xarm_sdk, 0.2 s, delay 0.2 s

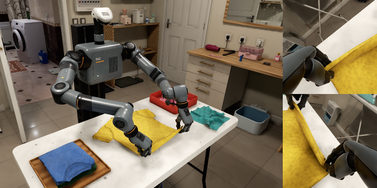R 686 -201 41, -19 8 -98, 85 51 -12, 0, tips 18 44 121, 24 58 124, 6 53 123, -14 43 56. L 687 89 43, -32 1 -95, -95 0 32, 0, tips 18 -44 121, 25 -59 124, 6 -54 123, -14 -43 56. Base. Camera 1250 -775 735, -64 63 -43, 69 73 4
right.set_servo_cartesian([686.1, -201.4, 41.2, -172.9, -9.6, 119.4])
right.set_gripper_position(0)
right.move_thumb(18.3, 44.4, 120.9)
right.move_index(24.5, 57.7, 124.2)
right.move_middle(5.6, 52.6, 123.4)
right.move_ring(-13.6, 42.7, 56.2)
left.set_servo_cartesian([687.2, 88.7, 42.8, 161.1, 0.3, -90.3])
left.set_gripper_position(0)
left.move_thumb(17.8, -43.7, 120.7)
left.move_index(24.6, -58.8, 124.4)
left.move_middle(5.6, -54.3, 122.6)
left.move_ring(-13.6, -43.3, 56.1)
base.move(0.0, 0.0, 0.0)

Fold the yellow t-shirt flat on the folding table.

right.set_servo_cartesian([706.8, -201.4, 24.7, -171.4, -10.2, 119.2])
right.move_thumb(19.0, 55.3, 116.4)
right.move_index(23.5, 48.0, 120.3)
right.move_middle(5.6, 47.1, 119.9)
right.move_ring(-13.5, 42.8, 56.1)
left.set_servo_cartesian([708.3, 89.3, 26.6, 158.4, 0.1, -90.0])
left.move_thumb(19.4, -55.7, 115.7)
left.move_index(23.6, -48.3, 120.5)
left.move_middle(5.6, -48.9, 119.8)
left.move_ring(-13.4, -43.4, 56.1)
base.move(0.1, 0.0, 0.0)
